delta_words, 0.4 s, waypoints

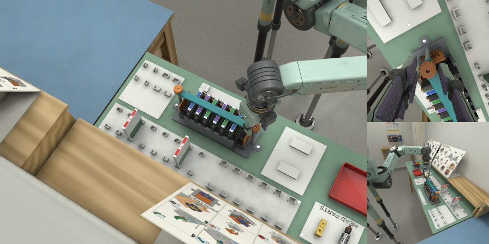R 105 1004 408, 0 100 0, -85 0 -53, 32. Base. Camera 1146, -8 92 39, 100 9 0

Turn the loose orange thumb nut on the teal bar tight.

R right 0 ccw 51 B500500500
